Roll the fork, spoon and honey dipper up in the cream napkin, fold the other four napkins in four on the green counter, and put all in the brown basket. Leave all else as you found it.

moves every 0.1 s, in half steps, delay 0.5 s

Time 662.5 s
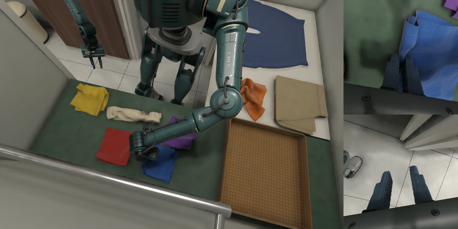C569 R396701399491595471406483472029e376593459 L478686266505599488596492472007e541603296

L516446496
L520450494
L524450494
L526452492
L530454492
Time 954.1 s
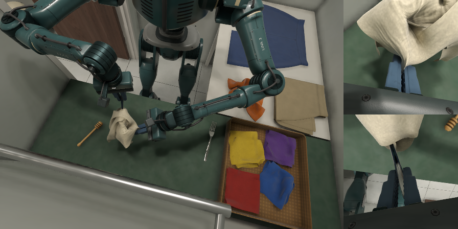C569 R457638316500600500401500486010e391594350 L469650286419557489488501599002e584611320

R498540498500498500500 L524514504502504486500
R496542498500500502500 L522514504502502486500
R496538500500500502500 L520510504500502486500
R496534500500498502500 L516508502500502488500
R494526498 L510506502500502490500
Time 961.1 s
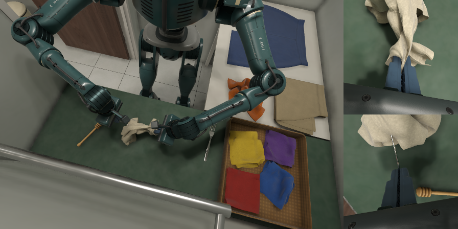C569 R444669305499600500468500405002e389602354 L486667292445582517529500596002e582610319

R500500500500500500500 L500500500
hold
hold
hold
hold
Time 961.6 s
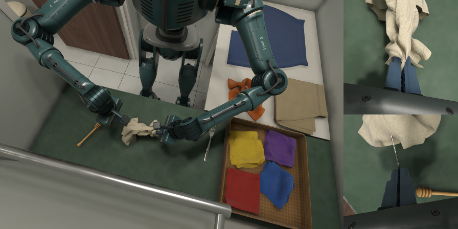C569 R444669305499600500468500405002e390602354 L488667291445582517529500596002e583610319

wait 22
L502498498
L506498498
L508498498
L508500498
L510500496
L508500498
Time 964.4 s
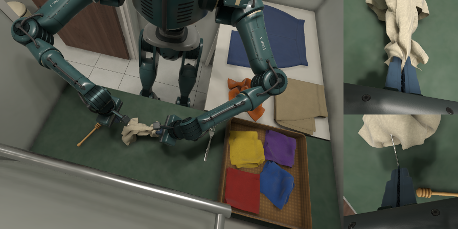C569 R444669305500600500468500405002e390602354 L488667291445582517529500596002e583610319

hold
hold
hold
hold
hold
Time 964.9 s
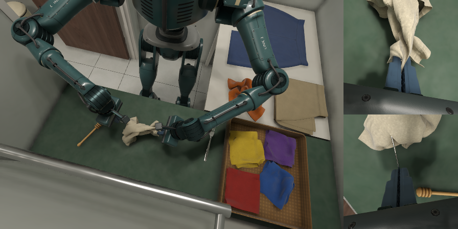C569 R444669305499600500468500405002e389602354 L490667291445582517529500596002e584610320

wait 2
L502498498
L506498498
L508500498
L506500498
L506500498
L506500498
hold
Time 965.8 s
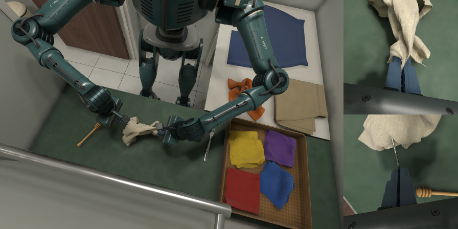C569 R444669305499600500468500405002e390602354 L490667291445582517529500596002e585610320

hold
hold
hold
hold
hold
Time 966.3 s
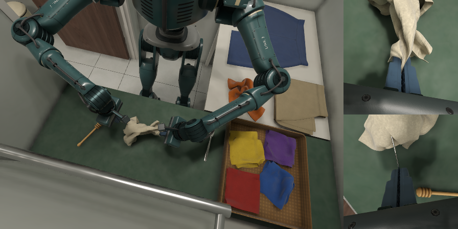C569 R444669305499600500468500405002e390602354 L492667290445582517529500596002e586610320

hold
L504498500
L506498498
L508500498
L508500498
L506500498
L506500498
L504500498
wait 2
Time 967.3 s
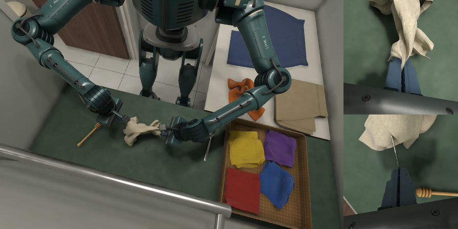C569 R444669305499600500468500405002e390602354 L493667290445582517529500596002e587610320

hold
hold
hold
hold
hold
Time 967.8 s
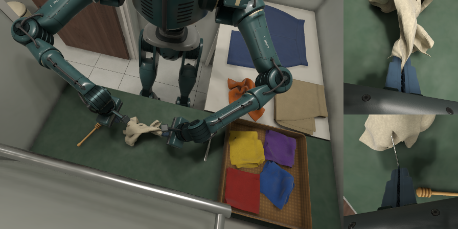C569 R444669305499600500468500405002e390602354 L494667289445582517529500596002e587610321

L502500500
L506500498
L508500498
L508500498
L506498498
L506498498
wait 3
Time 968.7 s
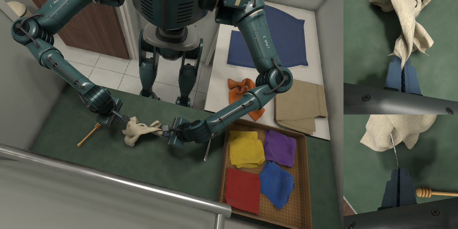C569 R444669305499600500468500405002e390602354 L496667289445582517529500596002e588610321

hold
hold
hold
hold
L502500500
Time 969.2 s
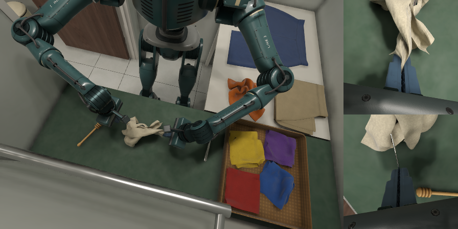C569 R444669305499600500468500405002e390602354 L497666289445582517529500596002e588609321

L506500498
L508500498
L508500498
L506500498
L506500498
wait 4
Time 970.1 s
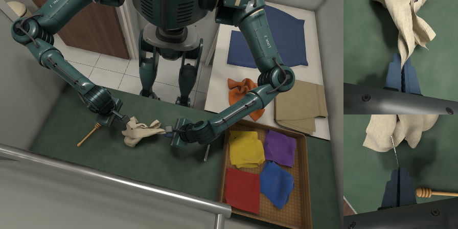C569 R444669305499600500468500405002e390602354 L498666288445582517529500596002e589609322

hold
hold
hold
hold
hold
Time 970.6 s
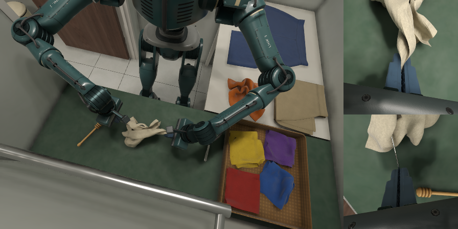C569 R444669305499600500468500405002e390602354 L499666288445582517529500596002e590609322

hold
hold
hold
hold
hold
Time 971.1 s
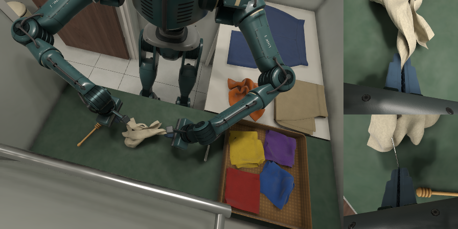C569 R444669305499600500468500405002e390602354 L499666288445582517529500596002e590609322

hold
L502500500
L506500498
L508500496
L510500494
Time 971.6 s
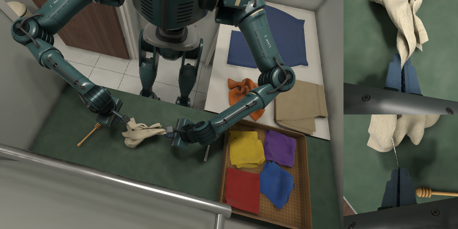C569 R444669305499600500468500405002e390602354 L499666288445582517529500596002e590609322

L512500494
L512500494
L510500494
L510500496
L510500496
L510500496
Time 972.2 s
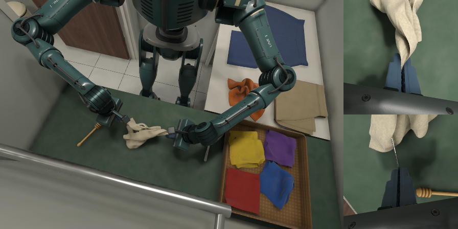C569 R444669305499600500468500405002e390602354 L501666287445582517529500596002e591609322

L510500494
L510500494
L512500496
L512500496
L510500496
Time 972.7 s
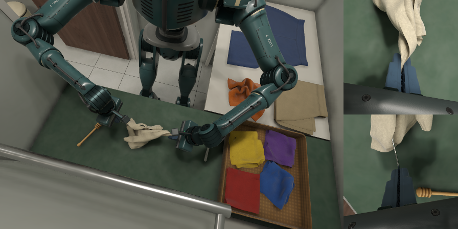C569 R444669305499600500468500405002e390602354 L504666286445582517529500596002e592609323

L510500494
L512498494
L512498494
L512500494
L510500494
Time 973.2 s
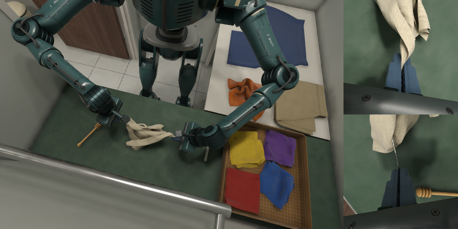C569 R444669305499600500468500405002e390602354 L506666284445582517529500596002e593609323

L510500494
L512498496
L512498496e506490500
L512498494
L512498494
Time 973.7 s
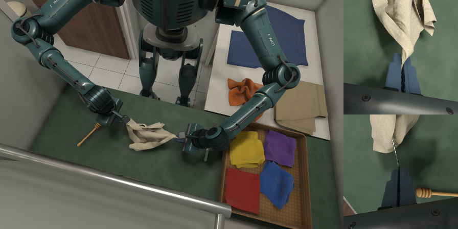C569 R444669305500600500468500405002e389602354 L509666283445582517529500596002e594609324

L512500494
L512500496
L510500496
L510500494
L510500494
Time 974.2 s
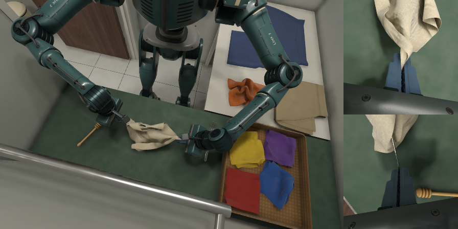C569 R444669305500600500468500405002e389602354 L512666282445582517529500596002e595608324

L510500496
L510500496
L510500494
L510500494
L510500494
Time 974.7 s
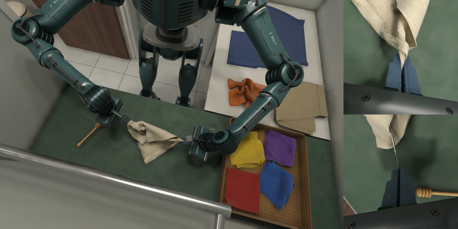C569 R444669305499600500468500405002e390602354 L515666280445582517529500596002e596607325

L512500496
L512500496
L512500494
L512500494
L512500494
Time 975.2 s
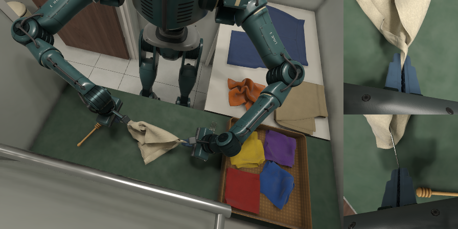C569 R444669305499600500468500405002e390602354 L518666279445582517529500596002e597607325

L510498494
L510498496
L512500496
L512500494
L512500494
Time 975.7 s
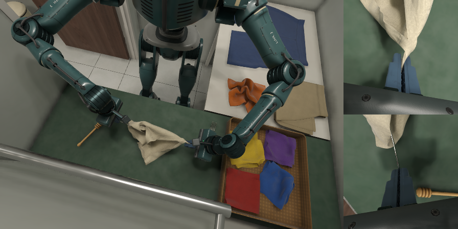C569 R444669305499600500468500405002e390602354 L521666277445582517529500596002e598607326

L512498494
L514498492
L514500492
L514500492
L516498492
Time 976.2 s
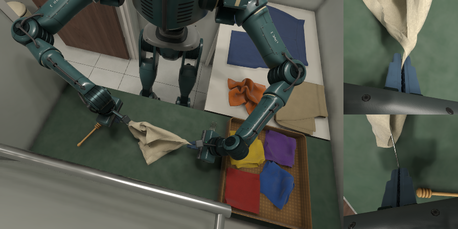C569 R445669305500600500468500405002e390602354 L523666276445582517529500596002e598607326

R500500500500500500500 L500500500500500500500
L496500502
hold
hold
hold
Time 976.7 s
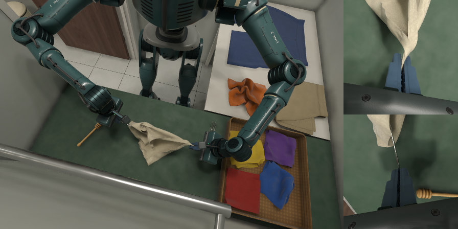C569 R445669305501600499467500405002e390602354 L525667275445582517529500596002e598607326

hold
hold
hold
hold
hold
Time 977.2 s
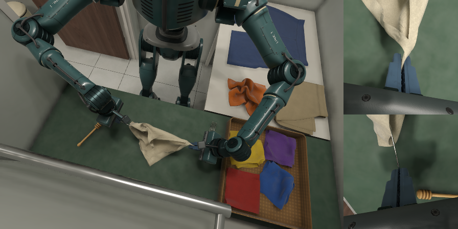C569 R445669304501600499467500406002e390602354 L524667276445582517529499596002e598608326

hold
R494500502 L504496498
R490500504
R488502504
R488502504
R488502506
R488502506 L504498496
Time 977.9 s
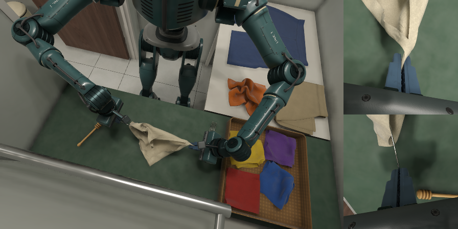C569 R445669304501600499467500406002e390602354 L524667276445582517529499596002e598608326

hold
hold
hold
hold
hold
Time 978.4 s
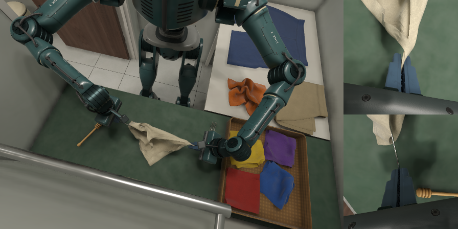C569 R444668305502600499467500406002e388602356 L524667276445582517529499596002e598608326

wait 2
R490504504
R488504504
R486502506
R484502506
R484504506
R486504506
R486504506
R488504506
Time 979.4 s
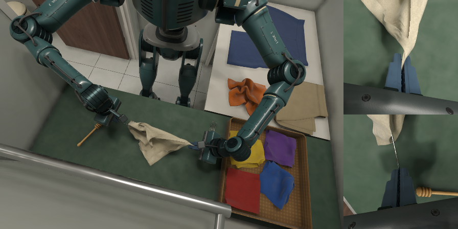C569 R443668305502600499467499406002e388602356 L524667276445582517529499596002e598608326

hold
hold
hold
hold
hold
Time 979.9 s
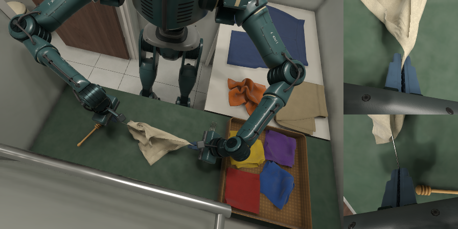C569 R442668306503600498467499406002e387602357 L524667276445582518530499596002e598608326

R486504506
R484504506
R482504508
R482504508
R482504508
R480504508
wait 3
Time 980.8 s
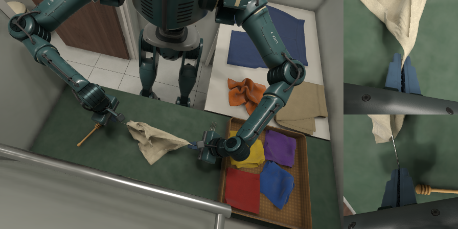C569 R441668306503600498467499406002e386602358 L523667276445582518530499596002e598608326

hold
hold
hold
hold
hold
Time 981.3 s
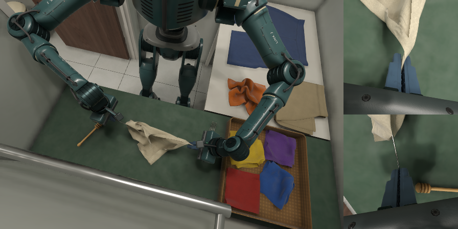C569 R440668306503600498467499406002e386602359 L523667276445582518530499595002e598608326

R482506508
R480506508
R478506508
R478506510
R478506510
R476506510
hold
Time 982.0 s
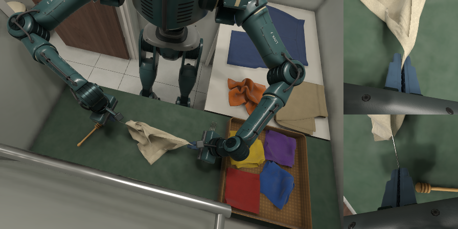C569 R440668306503600498467499406002e385602359 L523667276445581518530499595002e598608326

hold
hold
hold
hold
hold
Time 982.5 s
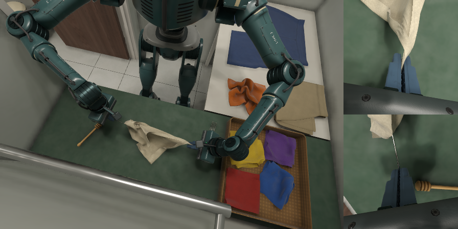C569 R439668307504600498466499406002e384602360 L522667277445581518530499595002e598608326

hold
hold
hold
hold
hold
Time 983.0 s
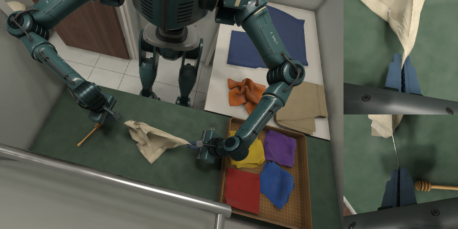C569 R439668307504600498466499406002e384602360 L522667277445581518530499595002e598608326

R490506504504496508500 L518506488496498492500
R502506500506494510500 L516514484494496486500
R514506496506494512500 L512522480494496482500
R530504492504492510500 L504532480492498478500
R536500492504492508500 L498536478490498474500
R536496490 L494536478490498474500
R536490490 L490532480492500476500
R530486490 L490528482494500480500
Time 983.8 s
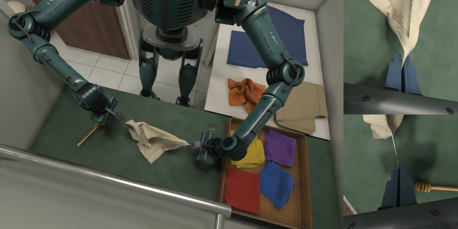C569 R441669306500600500468500405002e387602357 L523670275452586515529500596002e596607325

R524486494 L490522484496500484500
R516488496 L492514488496500490500
R508494498
R504498500 L498502500
L500502500500502500500
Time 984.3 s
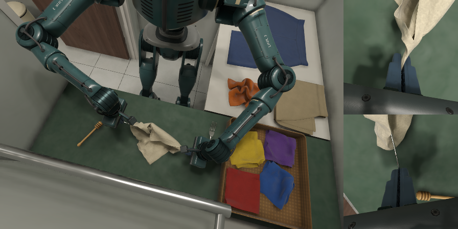C569 R450667303497600502471501404002e395602349 L522679269472596508528500596002e586608319

L500502500
hold
hold
hold
hold
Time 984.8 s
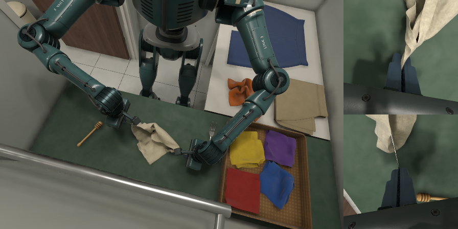C569 R453666303497600502472501404002e396602348 L521681268476597506528501596002e583608318

L498498500500500500510
L496498502500500500508
L492500504500500500524
L490500508502502500500
L488496510502502502534
L488478508502500504500
L492458506502500504532e512478498
L492438506502500506500e516470496
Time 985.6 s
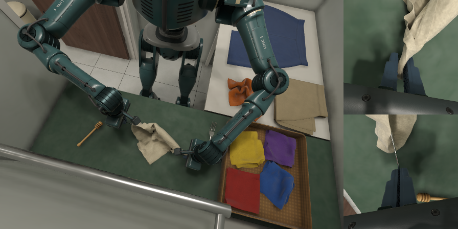C569 R453666303497600502472501404002e396602348 L520681268476597507528500596010e582608318

L492428508502500506525e520468498
L490436510502500506500
L484450512502500504513
L478462516502500504500
L470468522502500504507
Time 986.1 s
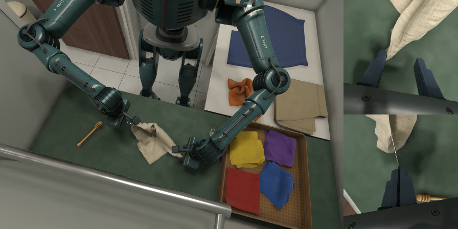C569 R453666303497600502472501404002e396602348 L517675270474596508529500596053e584604318

L462472528500500504500
L454474532500500504506
L448478536502500504500
L444482541502500504505
L444486541
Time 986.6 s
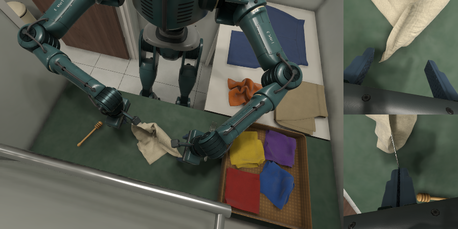C569 R453666303497600502472501404002e396602348 L513660274469595510529500596084e587600317

L450492536502500502500e478496492
L458496530502500504500e484496494
L470498522
L486500510
L496500502500500500503
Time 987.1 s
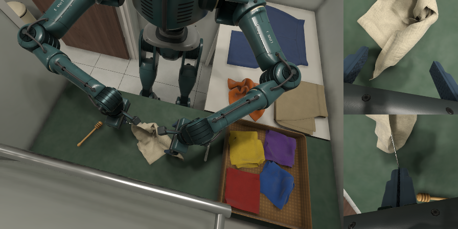C569 R453666303497600502472501404002e396602348 L499654283466593510529500596098e582599316

hold
hold
hold
hold
hold
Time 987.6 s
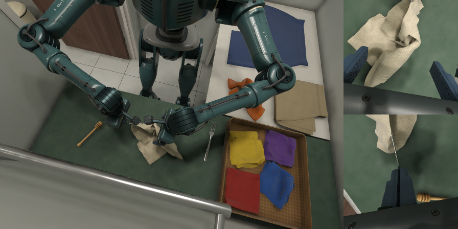C569 R453666303497600502472501404002e396602348 L491653289464593511529500596098e579599314

R504484498500506500500 L512486494500500504500
R506466498500512498500e500480494 L522470490502498508500
R512446498498518498500 L534454484502496512500
R512434498498524498500 L542444480504494514500
R516430498498526498500 L540442480504494516500
R514436500498526498500 L532446482504494516500
R512440500498526498500 L522452488504494516500
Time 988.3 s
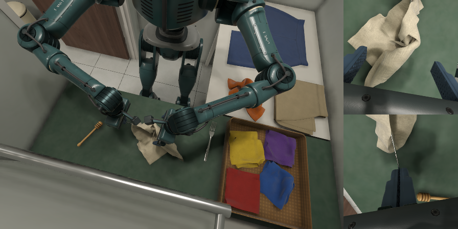C569 R453663303497600502469501405002e396600347 L493651288462592511528500596101e582598315

R510444500500526496500 L514454492504494516500
R508450502500528498500 L506460496504492512500
R506452504500530500500 L500464498502492510500
R508454504500530500500 L496464498500490508500e510488504
R508456504500530498500 L494466500500490508500e510486504
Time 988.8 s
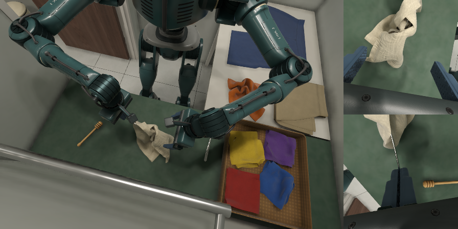C569 R457646302499600500448499414002e397594346 L503637284449585512523501597101e593596320

R508458508500530498500 L494468500502490508500e510486504
R508460510500530500500 L492470500502490508500e508492504
R508462510500530500500e504474496 L488472504500490508500
R508464510500530500500e500464500 L484474506500490508500e504496502
R506468512500530500500e498462502 L480476506500490508500
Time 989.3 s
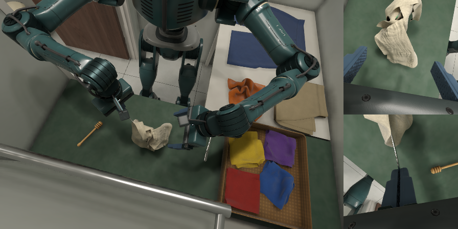C569 R459633303500600500427500432002e398588344 L503626283440579509515501599101e597594322

R506470512500530500500e496468504 L476478508500490508500
R506476512500526498500 L474482508502492506500
R504482512500522498500 L474488510502494506500
R502486510500518500500 L478492508500494504500
R502490506500512500500 L484496508500496502500
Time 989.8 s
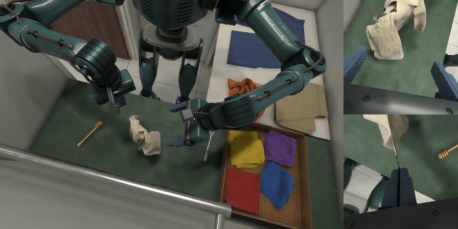C569 R461622305500600500411500455002e398580344 L500618284434575503506501600101e598592322

R502496502500506500500 L492498504500498502500
hold
R500500500 L500500500
hold
hold
